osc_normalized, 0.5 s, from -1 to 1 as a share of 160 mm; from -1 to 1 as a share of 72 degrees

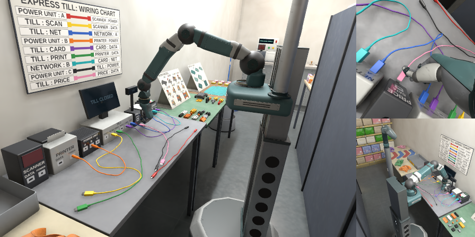R 639 0 840, 59 -12 -80, -78 16 -60, 0, tips 54 53 113, 20 45 120, 5 37 70. Base. Camera 107 1126 1343, 24 -90 -36, -96 -28 5

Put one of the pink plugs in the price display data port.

[0.074, -0.050, -0.184, 0.000, 0.002, -0.004, 1.00, 0.000, 0.000, 0.000, 0.000, 0.000, 0.000, 0.000, 0.000, 0.000, 0.000, 0.000, 0.000]
